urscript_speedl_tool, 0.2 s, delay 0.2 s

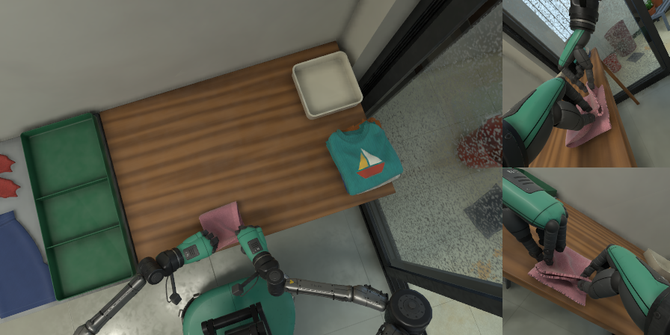R -38 1108 -34, -29 94 17, -35 -27 90, 0, tips 15 36 125, 16 54 126, 6 45 65, -10 42 58, -22 41 52. L -116 1110 -60, 32 92 23, -86 38 -34, 0, tips 15 -35 126, 17 -51 125, 6 -44 65, -11 -42 57, -22 -41 52. Base. Camera 1164, 0 99 17, 100 0 0

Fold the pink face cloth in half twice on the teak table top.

speedl(in_tool([-0.001, 0.014, -0.015, 0.00, 0.00, 0.00]), a=5) # right
rq_move(255) # right
set_thumb([0.000, 0.000, 0.000]) # right
set_index([0.000, 0.000, 0.000]) # right
set_middle([0.000, 0.000, 0.000]) # right
set_ring([0.000, 0.000, 0.000]) # right
set_little([0.000, 0.000, 0.000]) # right
speedl(in_tool([-0.007, -0.007, -0.011, 0.00, 0.00, 0.00]), a=5) # left
rq_move(255) # left
set_thumb([0.000, 0.000, 0.000]) # left
set_index([0.000, 0.000, 0.000]) # left
set_middle([0.000, 0.000, 0.000]) # left
set_ring([0.000, 0.000, 0.000]) # left
set_little([0.000, 0.000, 0.000]) # left
set_base([0.000, 0.000, 0.00])
